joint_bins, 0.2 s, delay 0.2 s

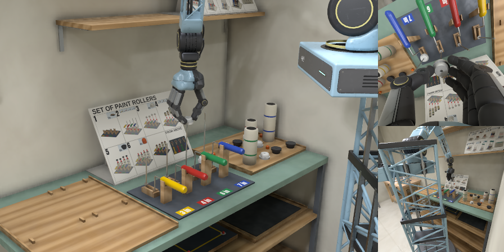R joints 23 51 -19 115 47 20 -102, 505 -364 251, 1 -2 -100, 93 37 0, 32, tips 0 -28 176, 30 23 178, 0 27 178, -30 23 178. Torso joints 887. Base. Camera 507 1262 750, 0 -95 -32, -100 0 1

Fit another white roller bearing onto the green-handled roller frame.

130 130 130 127 128 127 127 28 128 128 128 128 128 128 128 128 128 128 128 128 128 128 128 128
